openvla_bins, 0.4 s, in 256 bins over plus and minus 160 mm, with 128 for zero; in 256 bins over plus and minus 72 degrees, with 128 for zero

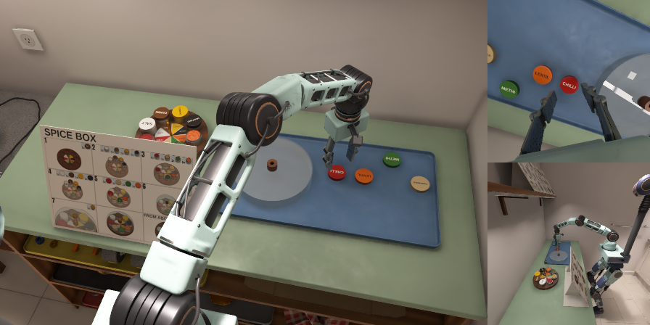R 271 -12 1217, 7 61 79, -91 36 -20, 60. Base. Camera 1043, -6 -61 -79

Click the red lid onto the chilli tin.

129 148 153 128 128 128 111 128 128 128
